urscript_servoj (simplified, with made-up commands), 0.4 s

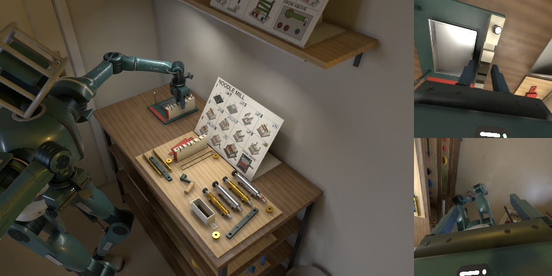R joints 129 70 -90 129 -55 109 -100, 281 -266 1114, -1 0 -100, -26 -97 0, 110. L joints 73 86 -82 76 -89 80 34, 377 610 872, 0 0 -100, 71 -71 0, 36. Torso joints 363. Base. Camera 719 -757 1854, -11 75 -65, 99 14 0
right: servoj([2.2440, 1.2200, -1.5740, 2.2514, -0.9672, 1.8955, -1.7481])
right: rq_move(0)
left: servoj([1.2696, 1.5055, -1.4358, 1.3257, -1.5474, 1.4017, 0.6005])
left: rq_move(172)
set_torso([0.363])
set_base([0.000, 0.000, 0.0000])

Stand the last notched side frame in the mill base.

left: servoj([1.2865, 1.5140, -1.4165, 1.3365, -1.5553, 1.4379, 0.6040])
set_base([0.000, 0.000, -0.0004])
